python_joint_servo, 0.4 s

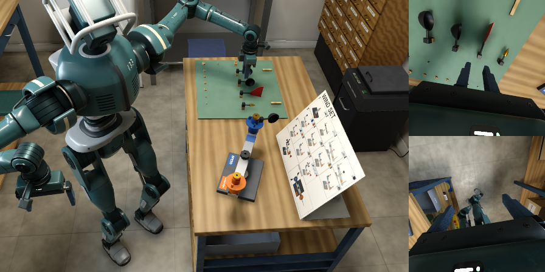R joints 135 102 -112 135 -80 112 -105, 258 -387 265, 0 -1 -100, -62 -78 1, 110. L joints 79 112 -91 95 95 -79 30, 227 626 144, -1 -3 -100, 74 -67 1, 28. Torso joints 460. Base. Camera 931 -548 1182, -42 53 -74, 76 65 4
right.servo_j([2.360, 1.774, -1.955, 2.356, -1.398, 1.954, -1.825])
right.gripper.move(0.110)
left.servo_j([1.377, 1.952, -1.597, 1.652, 1.651, -1.379, 0.525])
left.gripper.move(0.028)
torso.move(0.460)
base.move(0.000, 0.000, 0.000)

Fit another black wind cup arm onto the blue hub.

right.servo_j([2.358, 1.775, -1.957, 2.357, -1.401, 1.951, -1.825])
left.servo_j([1.414, 2.005, -1.772, 1.407, 1.708, -1.279, 0.156])
torso.move(0.461)
